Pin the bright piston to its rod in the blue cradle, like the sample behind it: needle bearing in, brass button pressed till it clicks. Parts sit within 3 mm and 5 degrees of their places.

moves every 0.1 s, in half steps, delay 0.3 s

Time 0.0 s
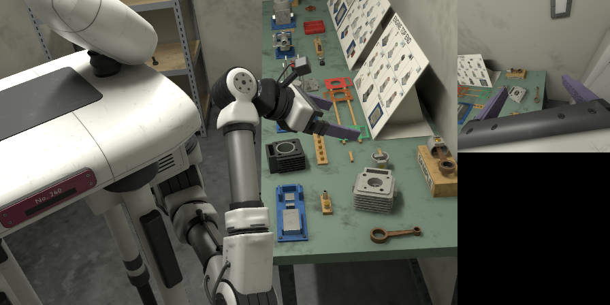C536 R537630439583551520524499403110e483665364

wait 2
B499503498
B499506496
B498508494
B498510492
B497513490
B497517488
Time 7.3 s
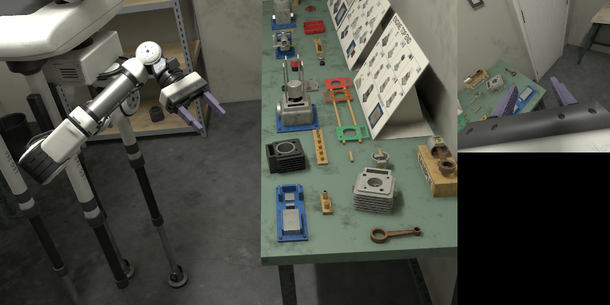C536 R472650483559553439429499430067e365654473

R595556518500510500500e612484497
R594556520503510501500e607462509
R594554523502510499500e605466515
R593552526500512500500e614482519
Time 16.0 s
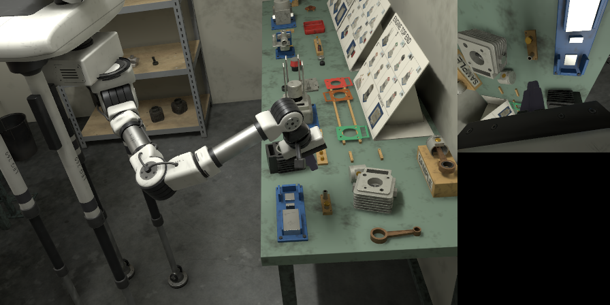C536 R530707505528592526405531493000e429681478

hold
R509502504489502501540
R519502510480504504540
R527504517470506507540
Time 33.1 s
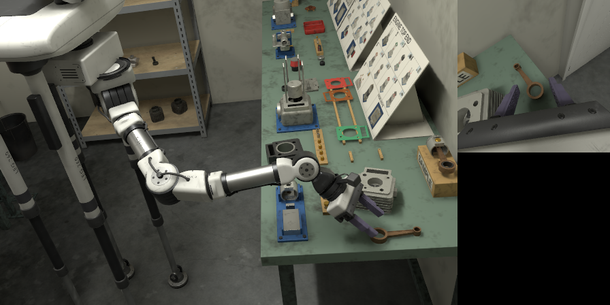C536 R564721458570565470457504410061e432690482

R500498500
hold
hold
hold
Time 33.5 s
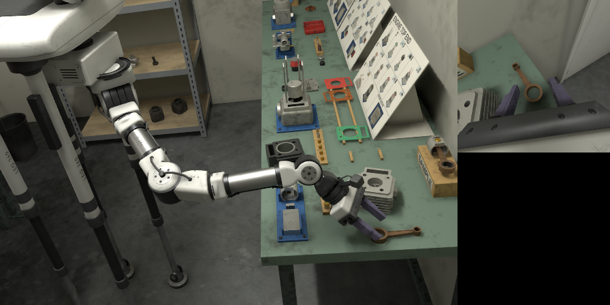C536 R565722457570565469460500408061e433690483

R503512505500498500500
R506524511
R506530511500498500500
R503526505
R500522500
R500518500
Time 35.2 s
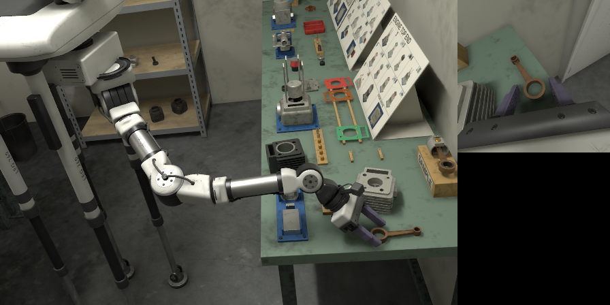C536 R565730459570565470461500408061e434693485

R500500500500500500490
R500500500500500500490
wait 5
R491482500
R479466502500498500500
R453454505500492500500e446488470
R429458511500484500500e420494463
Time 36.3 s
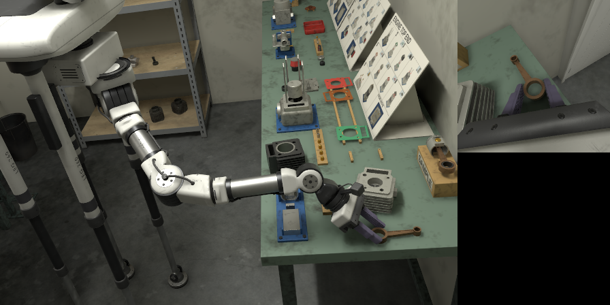C536 R565730459570564470461500408041e434693485

R417468510500474500500e406496464
R423478513502466499500
R434484512502462499500
R443488512500462500500
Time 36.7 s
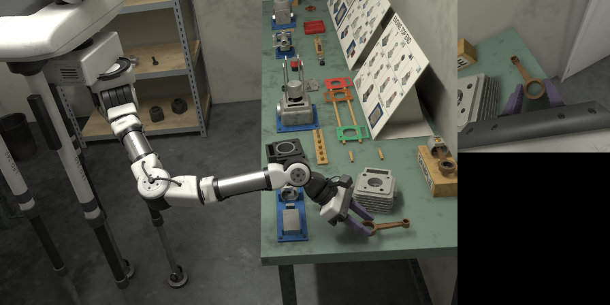C536 R556722460572565474466500406041e424691479

R451490510500462500500
R455494510500462500500
R458494511502462499500
R461494512502462499500
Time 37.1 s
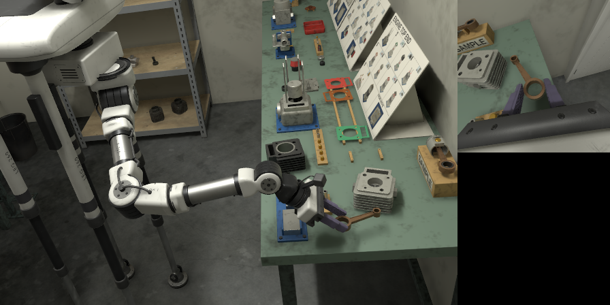C536 R542718462576565493491500400041e407691474

R463496511502462499500
R464498510500462500500
R467498511500462500500
R467498511500462500500
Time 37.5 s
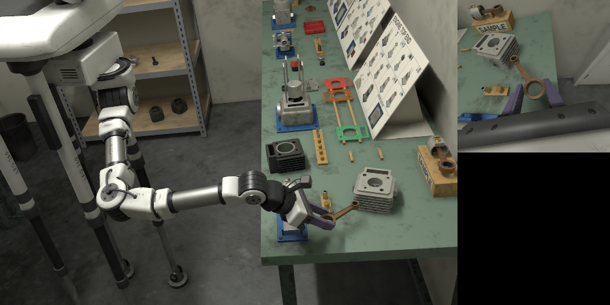C536 R533717464575565514518500402041e400692474

R467498511502462499500
R469498510502462499500
R469500510500462500500
R469502510500462500500
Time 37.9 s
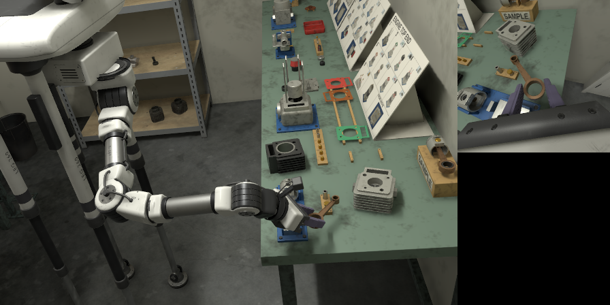C536 R526717466569565533544500410041e400693474

R470500507500464500500
R470502507500464500500
R470504507500464500500
R472508508502464499500
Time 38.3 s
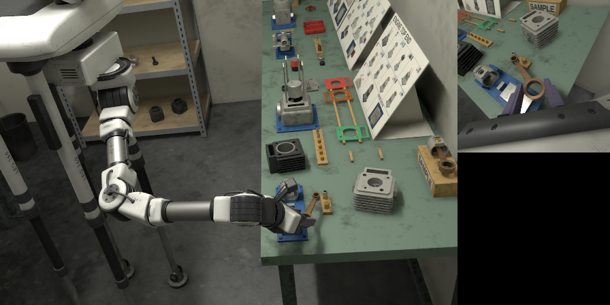C536 R519717468557564551567500425041e403692474

R478510505502472499500
R484512504501480502500
hold
R498502501500496500500
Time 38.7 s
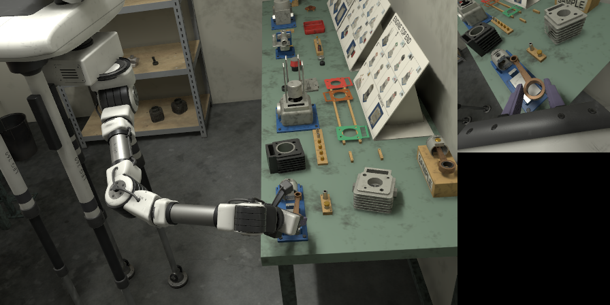C536 R513718469542564564584500445041e408690474

hold
hold
hold
hold
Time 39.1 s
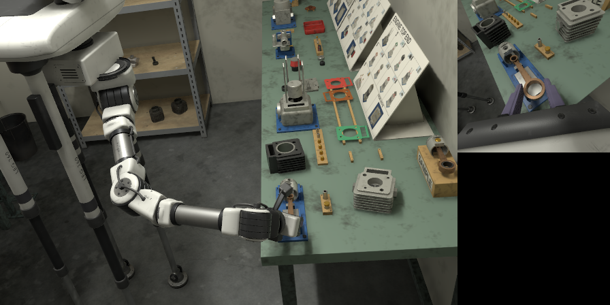C536 R511720470536564568588500453041e411689474

hold
R499502503
R501504506
R500506509500498500500
R500506509
R500508509
R500508509
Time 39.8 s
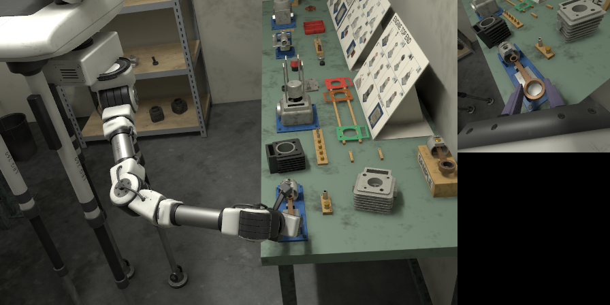C536 R511720470536564568588500453041e411689475

R499508507501498502500
R501508506
R501506506
R500504509
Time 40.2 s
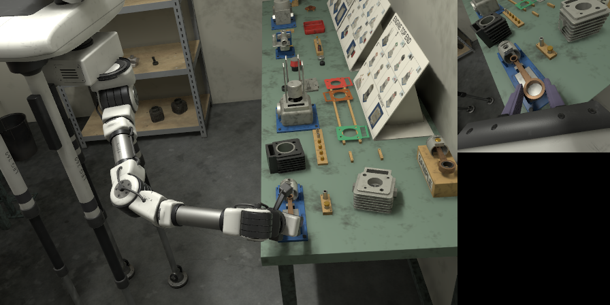C536 R511722472535564568589500454041e410691475

R499502512
R500502513
R500502513
R501502511
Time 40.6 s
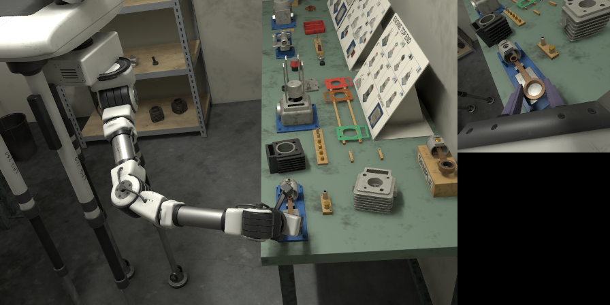C536 R511723474534564569589501455041e410691475

R502502512
R500502513
R500502513
R500502513
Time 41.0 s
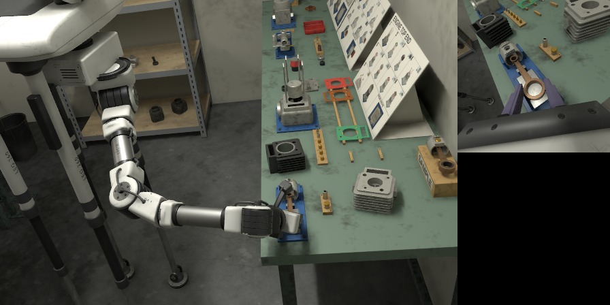C536 R511723476535564568589500455041e409692475

R500502513
R501502511
R501502511
R500502513
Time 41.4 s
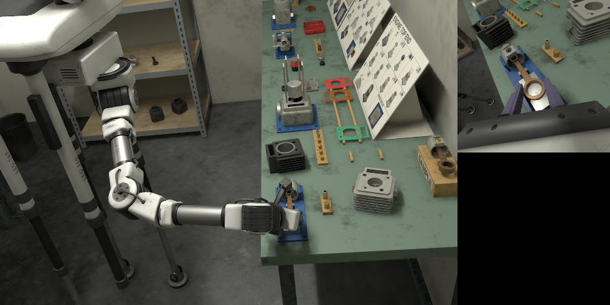C536 R511723479534564568589500455041e408693475

R500502513
R500502513
R501502511
hold
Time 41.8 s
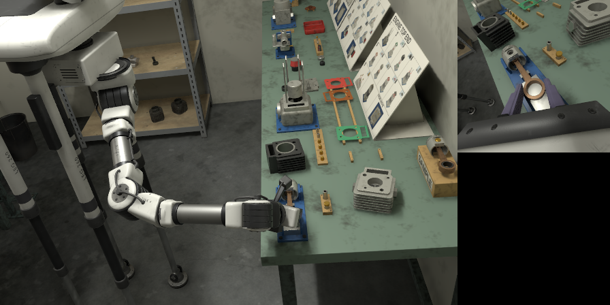C536 R511723481534564568589500455041e407694475

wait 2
R499502503
R500502504
R501502506
R501502506
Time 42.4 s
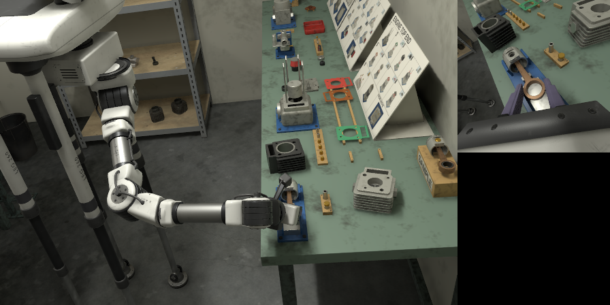C536 R511723483535564568589500455041e407694476

hold
hold
R500500500500500500500
hold
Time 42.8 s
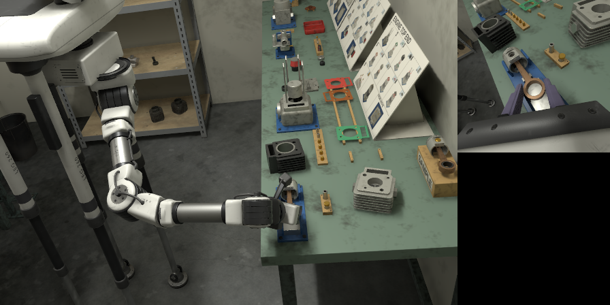C536 R511723483535564568589500455041e407695476

hold
hold
R500500500
hold
hold
hold
R500500500500500500510
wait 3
R500496500
R502484504
R506470506500504500500
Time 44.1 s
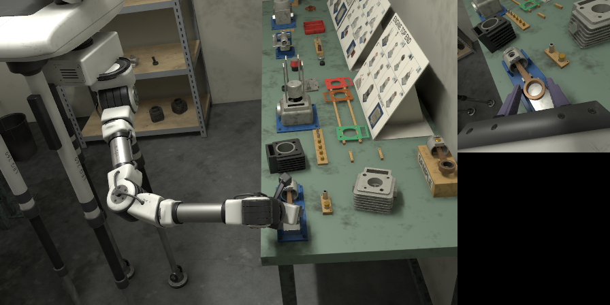C536 R511723483535564568589500455051e407695476

R519462515500514500500
R534464521498524501500
R545472526496530502500
R550482526497536504500
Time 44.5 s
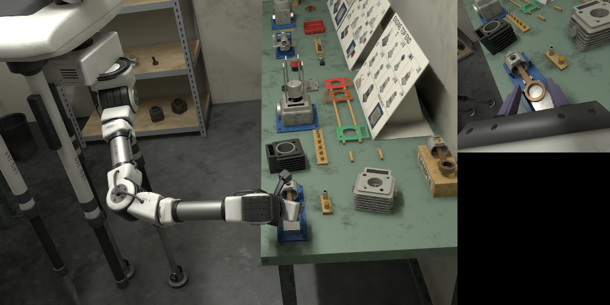C536 R512720484535564568589500454051e407693475

R551490527497538504500
R551494527496538502500
R551498527496536502500
R549502528498536501500
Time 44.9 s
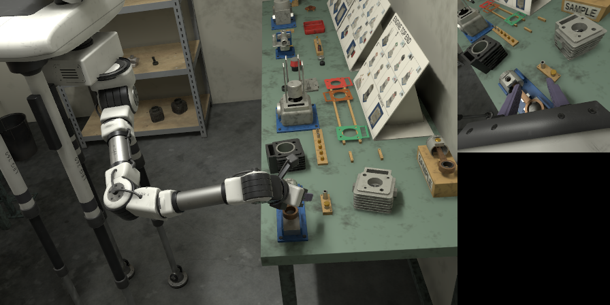C536 R520714489547566558577501437051e405692474

R546510528498536501500
R543514525498534501500
R533520519498526501500
R523524513498516501500
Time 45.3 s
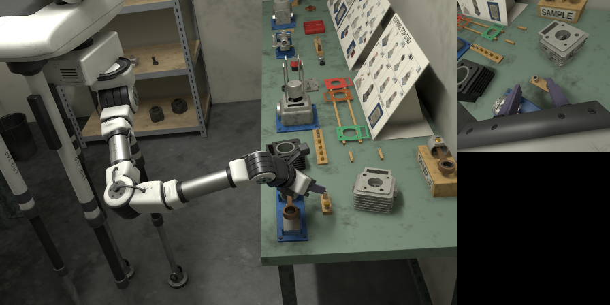C536 R530713495559568543558501419051e406690474

R510516506500508500500
hold
hold
hold
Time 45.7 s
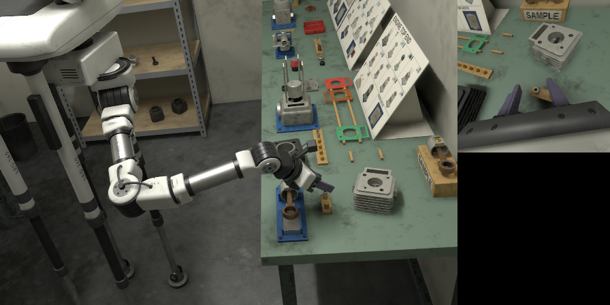C536 R537717499566569530542500409051e409690474

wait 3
R502514499500500500481
R502526499
R502530499
R500524500
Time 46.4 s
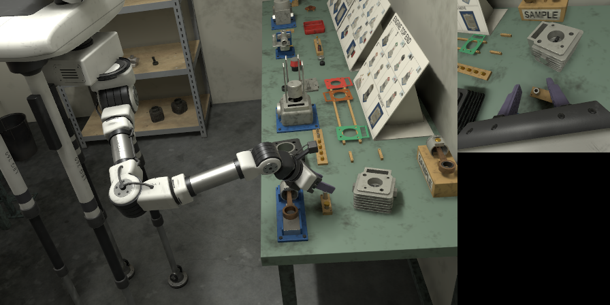C536 R538718500566569529541500409051e409690474

R500516500
hold
hold
hold
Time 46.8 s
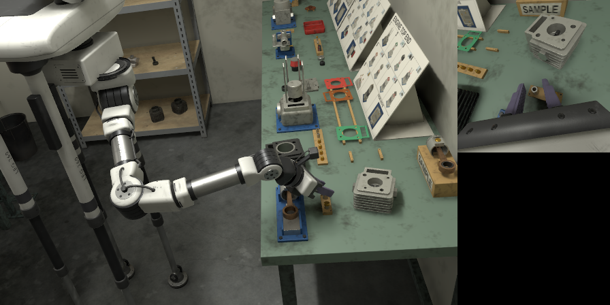C536 R538723499566569530541500409032e409693475

hold
hold
R500500500498500501468
hold
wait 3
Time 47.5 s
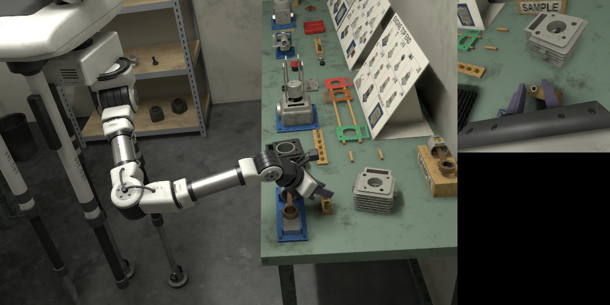C536 R538724499566569529541500409032e409693475

hold
hold
hold
R500484500
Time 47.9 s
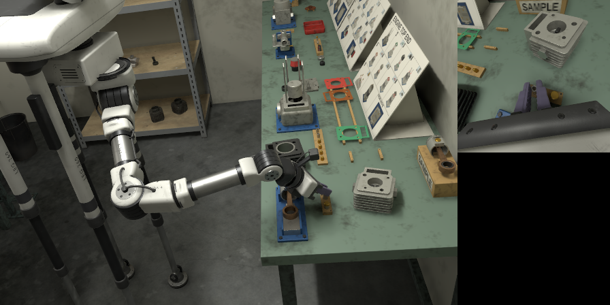C536 R538724499566569529541500409012e409693475

R498468501
R487452505500504500500
R471446509503508501500
R446444513502514499500
R426448519500518500500
R414460521500520500500
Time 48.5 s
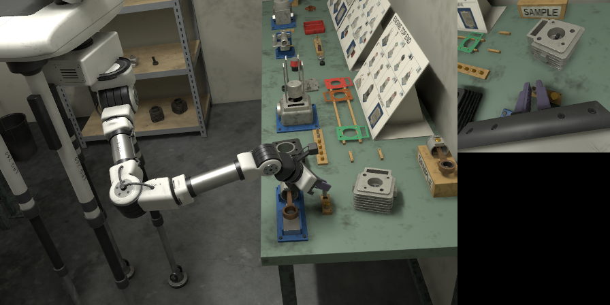C536 R537718500566570528540500408012e409690474

R415476523501518502500
R435500518501514502500
R461516512501510502500
R482518505
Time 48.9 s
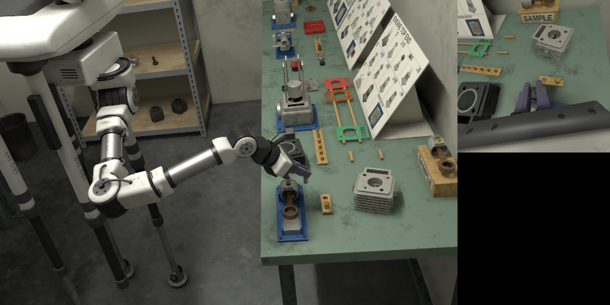C536 R523708503569569520528500404012e396686472

hold
hold
hold
hold
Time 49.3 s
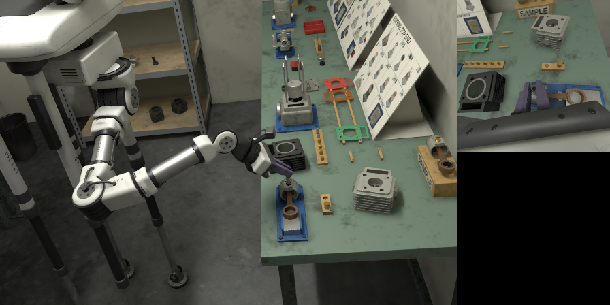C536 R513709506570569515521501402012e387687472

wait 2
R500502500
R501506502501500497500
R501510502
R501510502
R500510500
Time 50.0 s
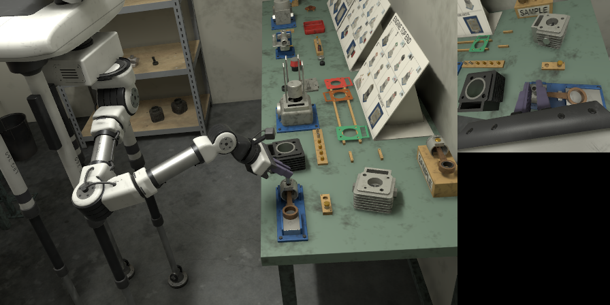C536 R513709506570569515521501402012e387687472

R500510500
R500510500
R500510500
R500512500
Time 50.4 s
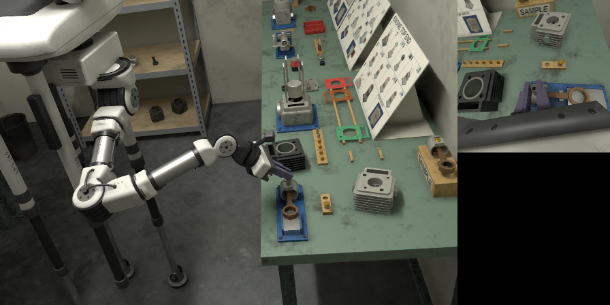C536 R513711506571569516521501402012e386689473

R500512500
R498510501
R500510500
R500508500
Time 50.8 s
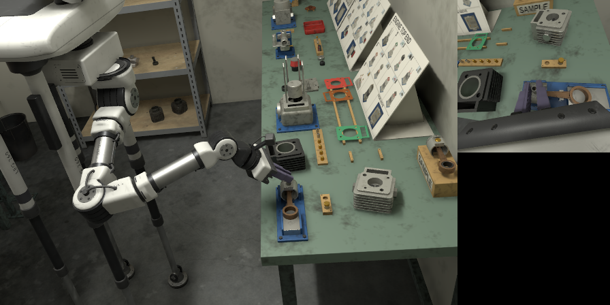C536 R513714506571569515521501402012e386691473

hold
hold
R500500500
hold
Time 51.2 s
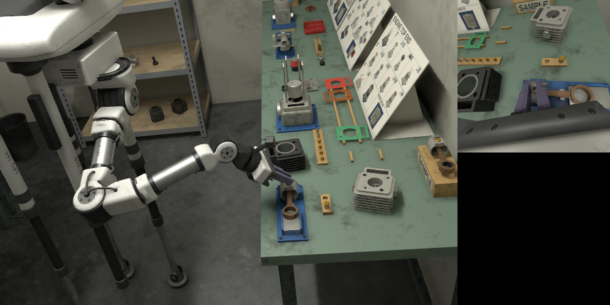C536 R513716506571569516521501402012e385692474

R500500500500500500534
hold
hold
hold
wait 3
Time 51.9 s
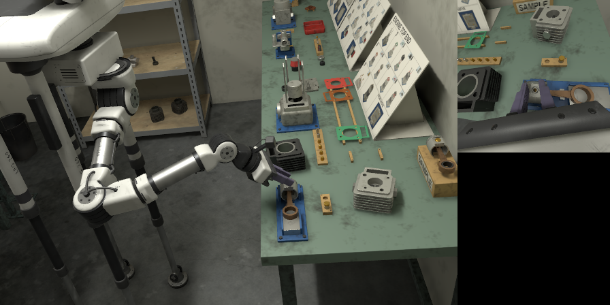C536 R513716506571569516521501402029e385692474

hold
R500488500
R501468502
R503440505
R507414510
R514398518
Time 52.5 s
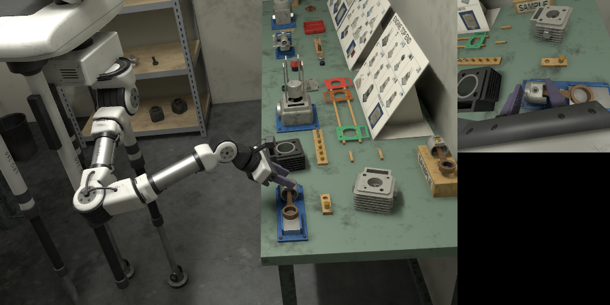C536 R513715506571569516521501402046e385691474

R522394529
R531398542502500499500
R537406553
R543414563
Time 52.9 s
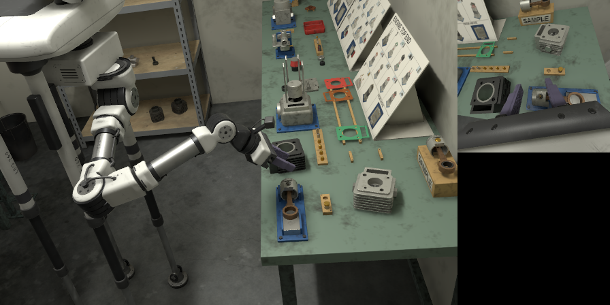C536 R515699508571569515521501402046e390682471

R545422573499500498500
R547432579
R546442587501500497500
R544450592
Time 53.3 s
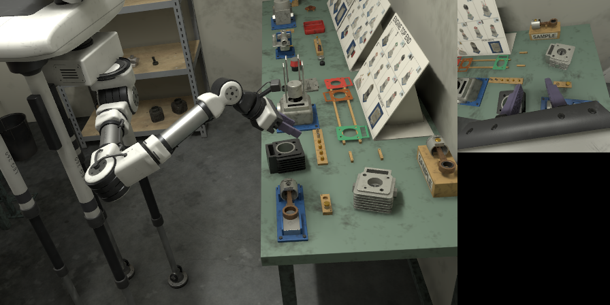C536 R522679518571569516520501402046e404668469

R542458597
R540464601499500498500
R537470605
R532476608501500497500
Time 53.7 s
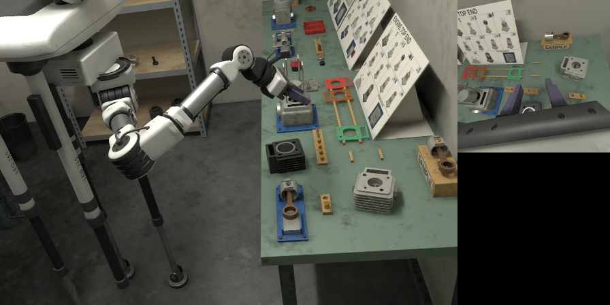C536 R531667536572568516520501402046e422657473

R527480608
R524486610
R520490611499500498500
R515494614
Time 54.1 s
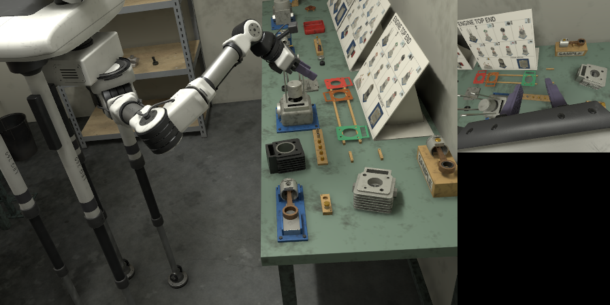C536 R538660557572567515520501402046e439647483

R511498614501500497500
R506500614
R503506612
R499508614
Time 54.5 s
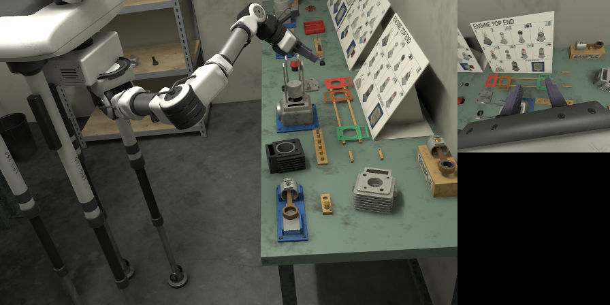C536 R542658580573567515520500402046e454641496

R495512614
R489516612499500498500
R486520611
R483526609501500497500
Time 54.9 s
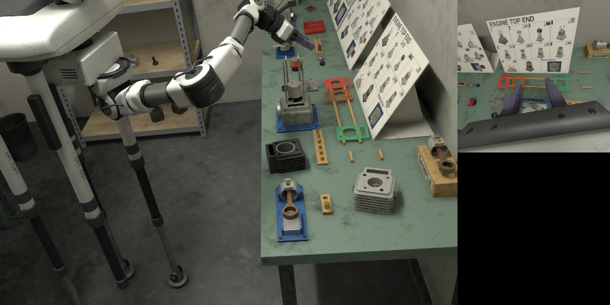C536 R543659604573566515520501402046e466637512

R480530608
R476534605
R473538603
R469546600499498498500
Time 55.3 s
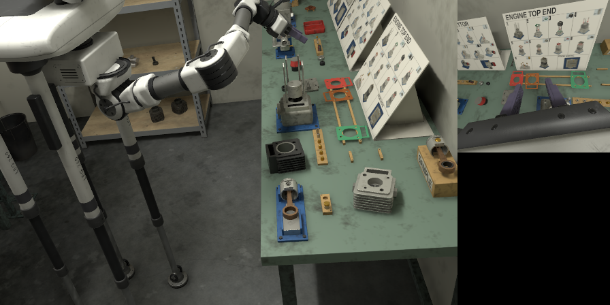C536 R540663627574566515520500402046e474636531

R467552596
R468560589
R466568581502500499500
R469582570
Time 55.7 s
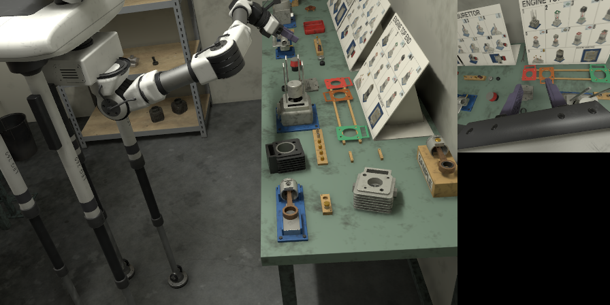C536 R534671649574565515520500402046e479638550

R474592557
R484602538499500498500
R491608518
R497610506
